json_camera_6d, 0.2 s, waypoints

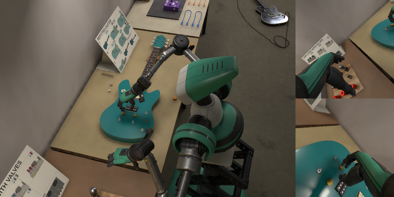R -118 60 1718, 2 66 75, -100 6 -2, 27, tips 15 26 124, 24 67 125, 6 68 125, -10 40 66, -21 39 60. L -99 283 1294, 3 68 74, 93 25 -26, 96, tips 15 12 123, 21 -106 124, 4 -106 125, -13 -107 122, -28 -104 102. Base. Camera 1400, -3 -68 -74
{"right": {"position": [-0.118, 0.060, 1.718], "rotation": [0.058, 0.748, -0.661, -0.998, 0.059, -0.021], "gripper": 0.027, "thumb": [0.015, 0.026, 0.124], "index": [0.024, 0.067, 0.125], "middle": [0.006, 0.068, 0.125], "ring": [-0.010, 0.040, 0.066], "little": [-0.021, 0.039, 0.060]}, "left": {"position": [-0.099, 0.283, 1.294], "rotation": [0.357, -0.695, 0.624, 0.934, 0.245, -0.261], "gripper": 0.096, "thumb": [0.015, 0.012, 0.123], "index": [0.021, -0.106, 0.124], "middle": [0.004, -0.106, 0.125], "ring": [-0.013, -0.107, 0.122], "little": [-0.028, -0.104, 0.102]}, "base": [0.000, 0.000, 0.000]}

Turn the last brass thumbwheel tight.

{"right": {"position": [-0.111, 0.062, 1.719], "rotation": [0.444, 0.664, -0.602, -0.896, 0.347, -0.277], "gripper": 0.027, "thumb": [0.015, 0.025, 0.125], "index": [0.023, 0.068, 0.125], "middle": [0.006, 0.067, 0.125], "ring": [-0.010, 0.040, 0.066], "little": [-0.021, 0.039, 0.060]}, "left": {"position": [-0.099, 0.284, 1.295], "rotation": [0.357, -0.695, 0.624, 0.934, 0.245, -0.261], "gripper": 0.096, "thumb": [0.015, 0.012, 0.123], "index": [0.021, -0.106, 0.124], "middle": [0.004, -0.106, 0.125], "ring": [-0.013, -0.107, 0.122], "little": [-0.028, -0.104, 0.102]}, "base": [0.000, 0.000, 0.000]}
